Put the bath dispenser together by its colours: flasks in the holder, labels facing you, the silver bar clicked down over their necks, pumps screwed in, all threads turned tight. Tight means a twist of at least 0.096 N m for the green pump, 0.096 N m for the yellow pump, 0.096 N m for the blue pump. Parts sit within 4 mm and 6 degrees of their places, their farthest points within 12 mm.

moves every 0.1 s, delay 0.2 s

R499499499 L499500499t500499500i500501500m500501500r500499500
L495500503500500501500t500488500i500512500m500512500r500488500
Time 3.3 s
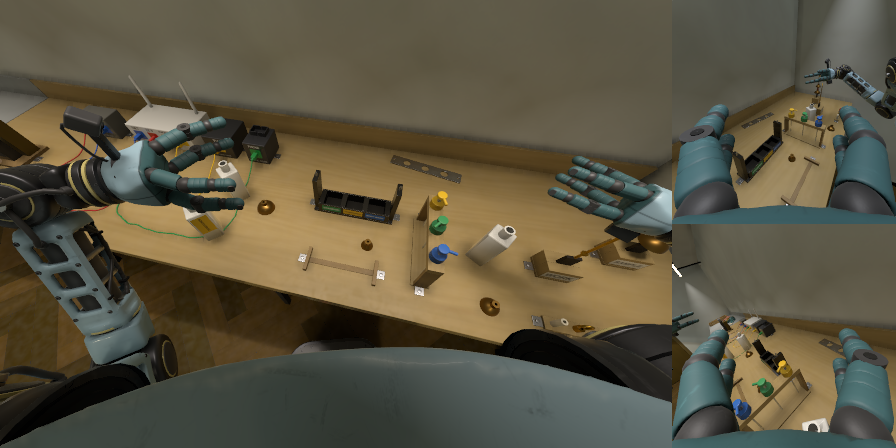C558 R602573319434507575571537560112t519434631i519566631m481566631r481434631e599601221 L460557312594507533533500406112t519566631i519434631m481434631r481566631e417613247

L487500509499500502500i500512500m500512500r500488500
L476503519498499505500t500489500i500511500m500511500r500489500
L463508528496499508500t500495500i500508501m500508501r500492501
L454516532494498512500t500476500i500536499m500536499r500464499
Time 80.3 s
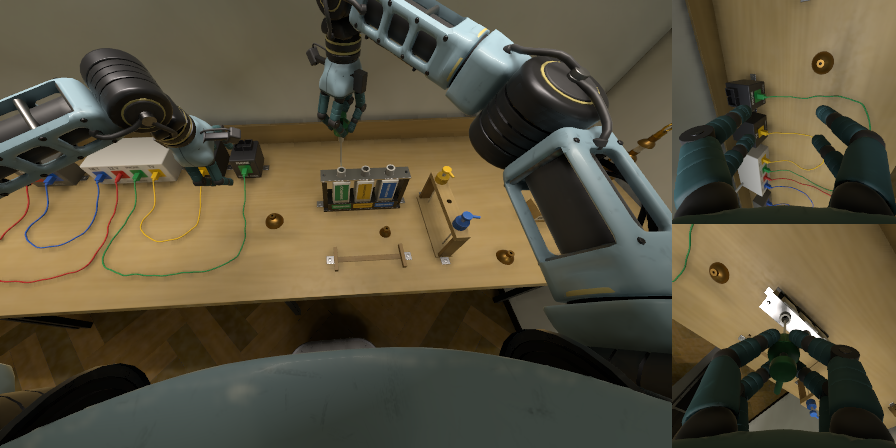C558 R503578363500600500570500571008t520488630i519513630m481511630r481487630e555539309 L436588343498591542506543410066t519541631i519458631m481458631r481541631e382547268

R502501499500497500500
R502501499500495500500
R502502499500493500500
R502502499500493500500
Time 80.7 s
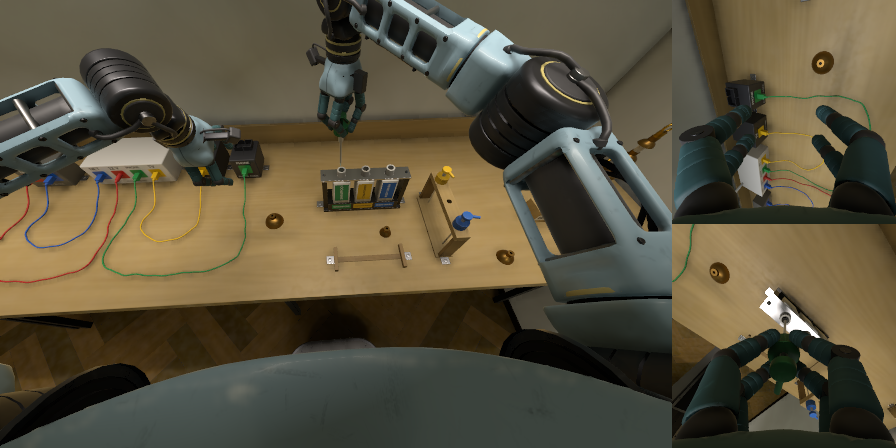C558 R503579363500600500569500572008t519489630i519513630m481512630r481487630e556539309 L436588343498591542506543410066t519541631i519458631m481458631r481541631e382547268

R502502498500492500500
R502502498500492500500i501490496m501491496r501506498
R502502498500492500500i501490496m501491496r501506498
R502502499500492500500i501490496m501491496r501506498
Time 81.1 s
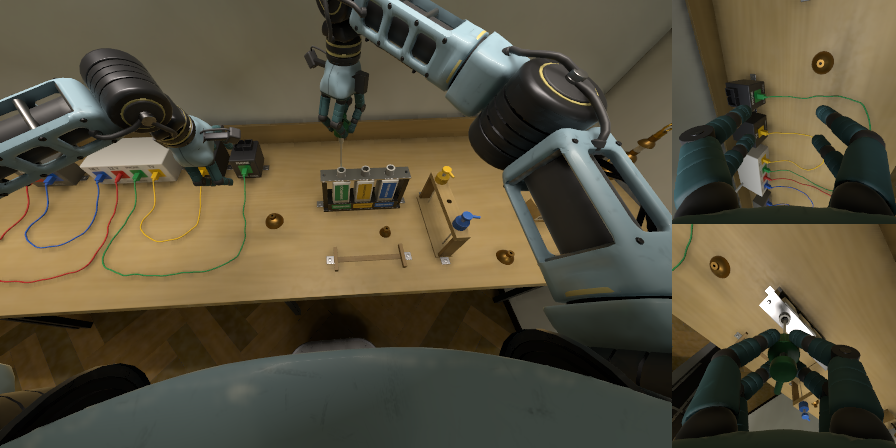C558 R503579363500600500563500578008t519489630i519513630m481512630r481487629e556540309 L436588343498591542506543410066t519541631i519458631m481458631r481541631e382547268

R502502499500492500500i501490496m501491497r501506498
R502504499500493500500i501490496m501491497r501506498
R501508498500495501500i501490496m501491497r501506498
R501515498501496501500i501490496m501491496r501506498
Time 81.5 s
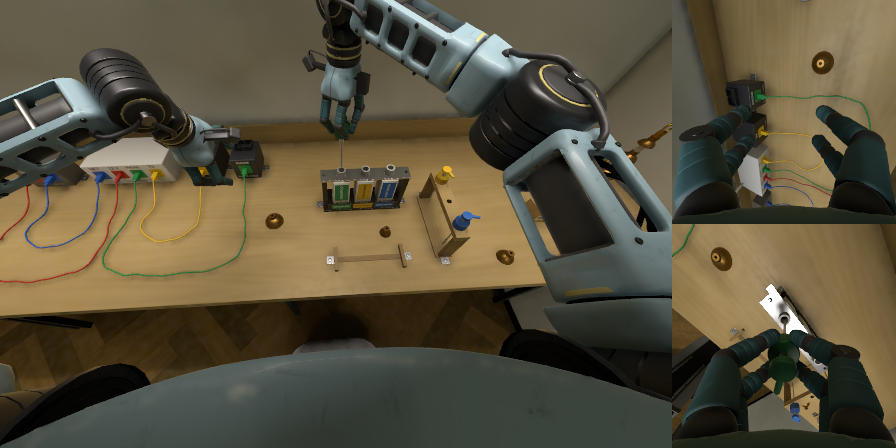C558 R503580363500600500556500583008t519488630i519513630m481511630r481487630e556540309 L436588343498591542506543410066t519541631i519458631m481458631r481541631e382547268

R502523498i501490496m501491496r501506498
R502532499500499500500i501490496m501491496r501506498
R503543499t498508497i501490496m501491496r501506498
R503547499i501490496m501491496r501506498
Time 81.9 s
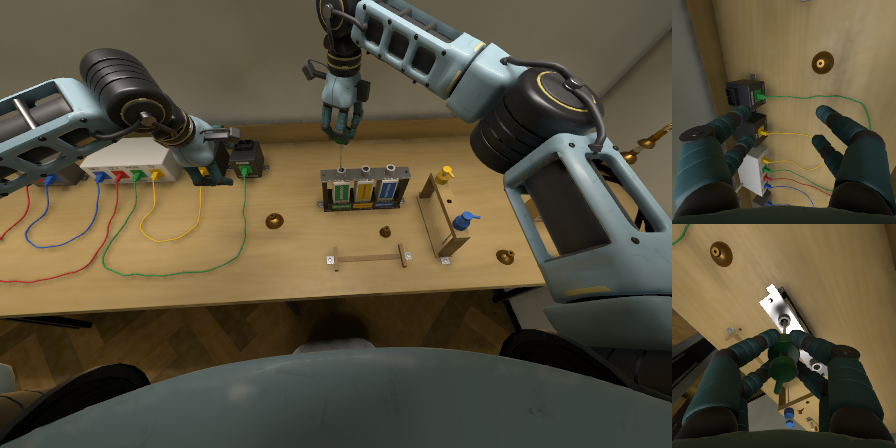C558 R503585363500600500551500586008t519488630i519513630m481511630r481487630e558542310 L436588343498591542506543410066t519541631i519458631m481458631r481541631e382547268

R502547499i502490496m502491496r502506498
R501538498i502489496m502489496r502507498
R501529498t499510496i502487495m502487495r502508497
R501519499501504500500t499509497i502489496m502489496r502507498
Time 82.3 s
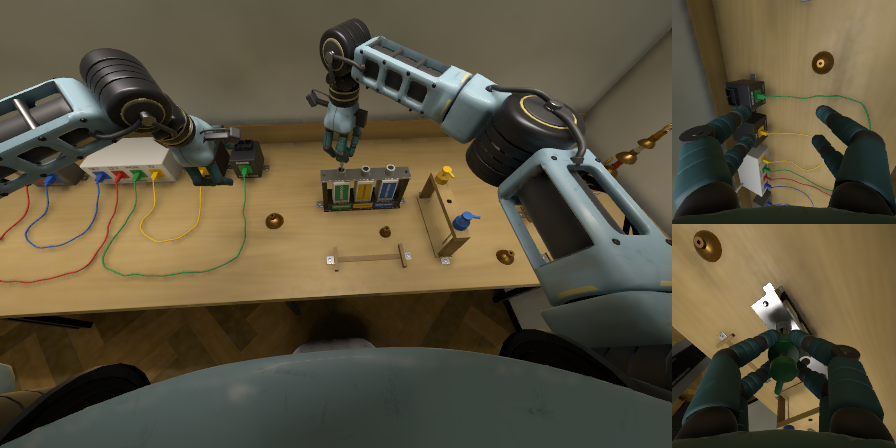C558 R504599363500600499551501586008t519488630i519513630m481512630r481487630e559549310 L436588343498591542506542410066t519541631i519458631m481458631r481541631e382547268

R500512500501510500500t499508497i502491496m502491496r502505498
R501507500500516500500i502491496m502491496r502505498
R502503499500519500500i502491496m502491496r502505498
R502502498500521500500i502490496m502489496r502505499
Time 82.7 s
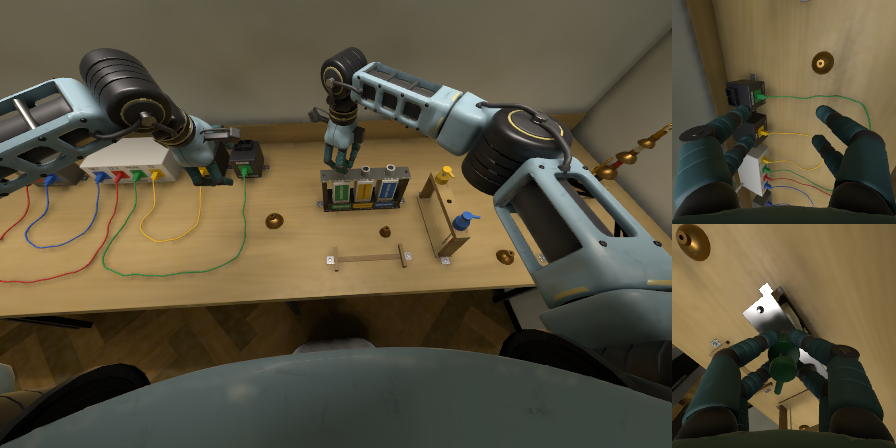C558 R504608363500600500554500584008t519488631i519513630m481512631r481487630e559553310 L436588343498591542506543410066t519541631i519458631m481458631r481541631e382547268

R502502498500521500500t499509496i502488495m502488495r502507498
R502503497500522500500t499510496i502486494m502486494r502508497
R501502497500521500500t499511495i502485493m502485493r502509496
R500500497501521500500t499508497i502491496m502490496r502504498
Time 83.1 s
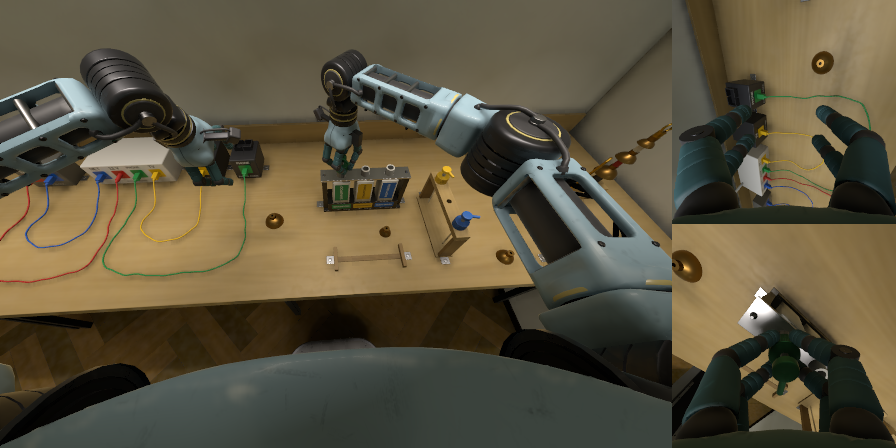C558 R504608364500600500570500572008t519489630i519513630m481512631r481488630e559553310 L436588344498590543506543410066t519541631i519458631m481458631r481541631e382547268

R499499497501521500500i502491496m502491496r502504498
R499500498500521500500i502491496m502491496r502505498
R499500499500521501500i502491497m502491497r502505499
R500501500500517501500i502491497m502491497r501505499
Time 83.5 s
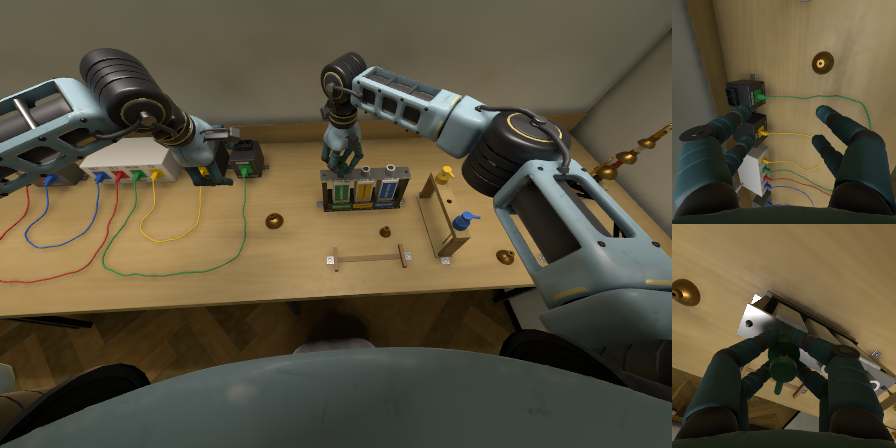C558 R504609363500600500587500550008t519488630i519513630m481512630r481487630e560554310 L436588343498591542506543410066t519541631i519458631m481458631r481541631e382547268

R501502500500511500500i502491496m502491496r501505498
R502504499500505500500i502490496m502490496r502505498
R502505499i502490496m502490496r502505498
Ri502490496m502490496r501505498
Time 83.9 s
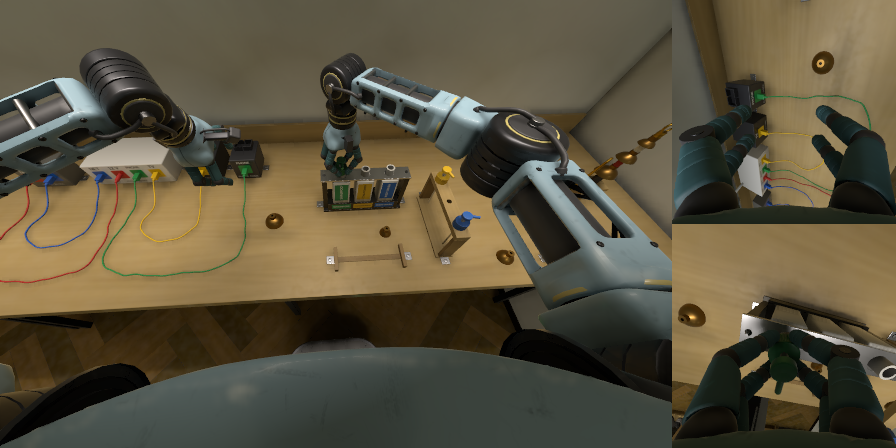C558 R503609363500600500595500531008t519488630i519513630m481512631r481487630e559554310 L436588343498591542506542410066t519541631i519458631m481458631r481541631e382547268

R502502499i502490496m502490496r501505498
Rt499509496i502489495m502489495r502506498
Rt499510495i502487494m502487494r502508497
Rt499511496i502486494m502485494r502509497
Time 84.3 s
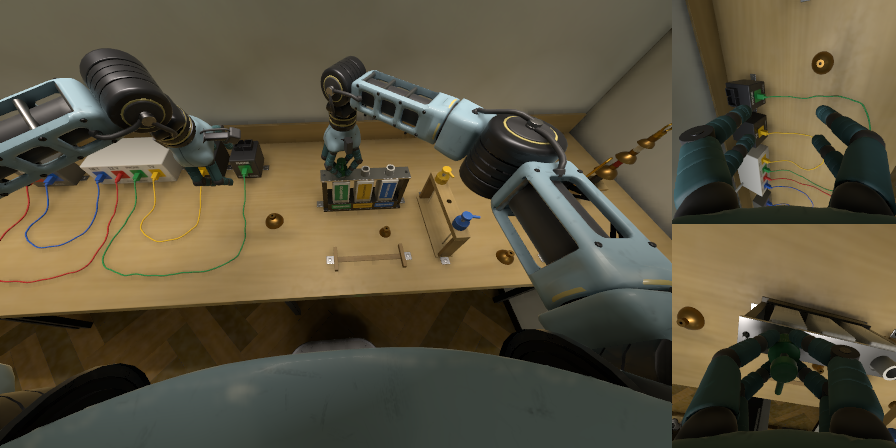C558 R503611363500600500595500530008t519488630i519513630m481512631r481488630e559555310 L436588343498590543506543410066t519541631i519458631m481458631r481541631e382547268

Rt499511496i502486494m502486494r502509497
R501501498500502500500i502486494m502486494r502509497
R501501498500516500500i502486494m502486494r502509497
R501501499500533500500i502486494m502486494r502508497
R501502499500551500500i502486494m502486494r502508497
R501502499500563500500t499511495i502486494m502486494r502508497
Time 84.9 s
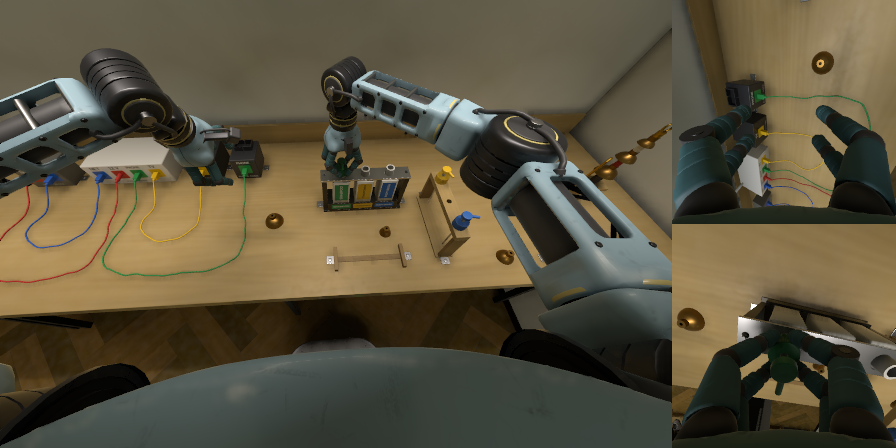C558 R503611363500600500597500526007t519489630i519512630m481512630r481488630e559555310 L436588344498591542506543410066t519541631i519458631m481458631r481541631e382547268

R501502499500569500500i502486494m502486494r502508497
R501502499499571500500i502486494m502486494r502508497
R501502499499571500500i502486494m502486494r502508497
R501502499500571500500i502486494m502486494r502508497
